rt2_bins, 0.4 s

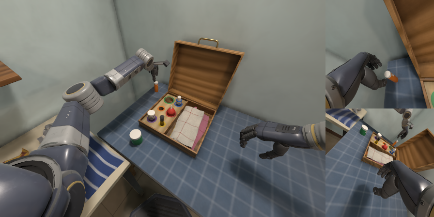R 337 -247 163, -1 0 -100, 57 82 0, 41, tips 15 19 124, 21 75 125, 4 75 125, -13 75 122, -27 78 109. L 772 199 129, 19 1 -98, -98 -6 -19, 44, tips 15 -18 124, 21 -76 126, 4 -77 125, -12 -78 122, -28 -80 110. Base. Head 11 46. Camera 113 15 533, 68 14 -72, 20 -98 0

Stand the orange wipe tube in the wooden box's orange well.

0 128 128 128 128 128 128 145 128 128 128 128 128 128 128 128 128 128 128 128 128 128 128 138 127 111 129 126 132 133 128 128 128 128 128 128 128 128 128 128 128 128 128 128 128 128 128 128 128 128
